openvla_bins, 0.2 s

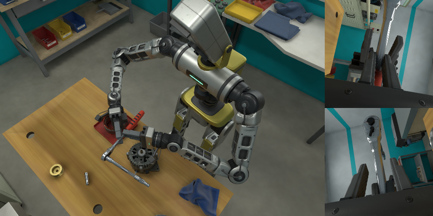R -178 126 944, 22 80 -56, 0 58 82, 40. L -153 108 958, -98 -18 12, 0 -58 -82, 13. Base. Camera 1176, 0 -58 -82

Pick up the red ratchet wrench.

130 135 123 128 128 128 92 128 128 128 128 128 128 0 128 128 128
